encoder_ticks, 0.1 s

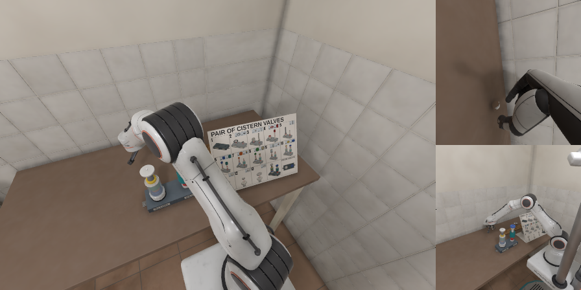R joints -23 41 90 -95 40 45, 793 133 57, 25 -64 -73, 93 37 0, 24, tips 21 32 176, 22 93 177, 9 62 104, -14 57 93, -30 56 84. Torso joints 519. Base. Camera 17 125 737, 64 -28 -71, -40 -92 0
1787,2509,3077,965,2503,2561,24,21,32,176,22,93,177,9,62,104,-14,57,93,-30,56,84,519,0,0,2048

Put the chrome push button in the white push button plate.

1781,2524,3069,934,2527,2566,20,21,37,177,22,93,177,8,62,105,-15,57,94,-29,56,84,519,0,0,2048
